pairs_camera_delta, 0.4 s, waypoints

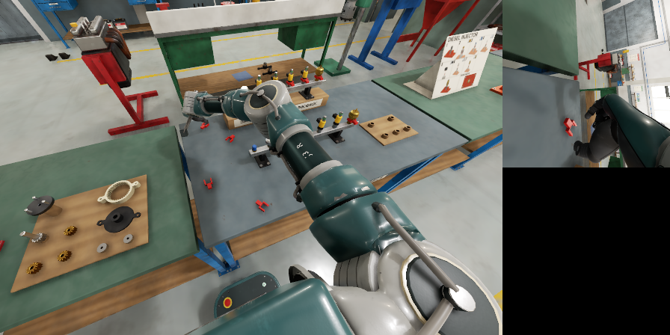R -235 -223 785, 28 8 96, -87 -39 29, 29, tips 15 16 124, 15 78 125, 6 44 74, -10 40 66, -21 39 60. Base. Camera 554, 0 -59 -80

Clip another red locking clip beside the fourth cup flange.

position x=-7 y=+11 z=+16 rotation rx=-0.1 ry=+0.7 rz=+1.1 grip=-8 thumb thumb_x=+0 thumb_y=+5 thumb_z=+0 index index_x=+0 index_y=-5 index_z=+0 middle middle_x=+0 middle_y=+0 middle_z=-1 ring ring_x=+0 ring_y=+0 ring_z=+0 little little_x=+0 little_y=+0 little_z=+0 | base forward=+0 left=+0 turn_left=+0.0
